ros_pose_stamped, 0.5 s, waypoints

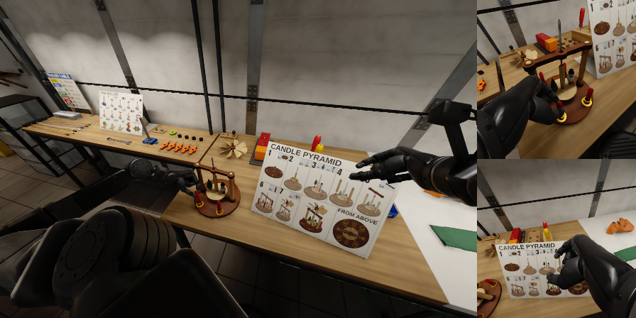R 460 48 335, 1 64 -77, 100 -1 0, 21, tips 15 21 124, 15 72 126, 6 44 75, -10 40 66, -21 39 59. L 229 470 95, 13 -49 -86, -98 -21 -3, 2, tips 15 -34 124, 16 -57 126, 7 -45 63, -10 -43 56, -22 -42 51. Base. Head 44 39. Camera 57 62 603, 55 54 -64, 70 -72 -1
right_pose: {position: {x: 0.4601, y: 0.0477, z: 0.3348}, orientation: {x: -0.667, y: -0.663, z: -0.242, w: 0.240}}
right_gripper: {position: 0.0214}
right_thumb: {thumb_x: 0.0150, thumb_y: 0.0211, thumb_z: 0.1242}
right_index: {index_x: 0.0155, index_y: 0.0715, index_z: 0.1257}
right_middle: {middle_x: 0.0063, middle_y: 0.0435, middle_z: 0.0746}
right_ring: {ring_x: -0.0097, ring_y: 0.0401, ring_z: 0.0665}
right_little: {little_x: -0.0214, little_y: 0.0392, little_z: 0.0592}
left_pose: {position: {x: 0.2290, y: 0.4698, z: 0.0948}, orientation: {x: 0.749, y: -0.608, z: 0.212, w: 0.153}}
left_gripper: {position: 0.0017}
left_thumb: {thumb_x: 0.0155, thumb_y: -0.0343, thumb_z: 0.1243}
left_index: {index_x: 0.0159, index_y: -0.0572, index_z: 0.1257}
left_middle: {middle_x: 0.0068, middle_y: -0.0449, middle_z: 0.0625}
left_ring: {ring_x: -0.0101, ring_y: -0.0432, ring_z: 0.0558}
left_little: {little_x: -0.0220, little_y: -0.0419, little_z: 0.0510}
base: {forward: 0.0000, left: 0.0000, turn_left: 0.000}
head: {pan: 0.769, tilt: 0.681}

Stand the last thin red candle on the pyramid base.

right_pose: {position: {x: 0.4600, y: 0.0475, z: 0.3346}, orientation: {x: -0.667, y: -0.663, z: -0.242, w: 0.240}}
right_gripper: {position: 0.0219}
right_thumb: {thumb_x: 0.0149, thumb_y: 0.0212, thumb_z: 0.1242}
right_index: {index_x: 0.0153, index_y: 0.0717, index_z: 0.1257}
right_middle: {middle_x: 0.0063, middle_y: 0.0438, middle_z: 0.0744}
right_ring: {ring_x: -0.0095, ring_y: 0.0403, ring_z: 0.0661}
right_little: {little_x: -0.0212, little_y: 0.0392, little_z: 0.0591}
left_pose: {position: {x: 0.2291, y: 0.4701, z: 0.0822}, orientation: {x: 0.750, y: -0.608, z: 0.213, w: 0.154}}
left_gripper: {position: 0.0000}
left_thumb: {thumb_x: 0.0160, thumb_y: -0.0514, thumb_z: 0.1184}
left_index: {index_x: 0.0192, index_y: -0.0384, index_z: 0.1180}
left_middle: {middle_x: 0.0068, middle_y: -0.0448, middle_z: 0.0631}
left_ring: {ring_x: -0.0102, ring_y: -0.0435, ring_z: 0.0555}
left_little: {little_x: -0.0216, little_y: -0.0419, little_z: 0.0512}
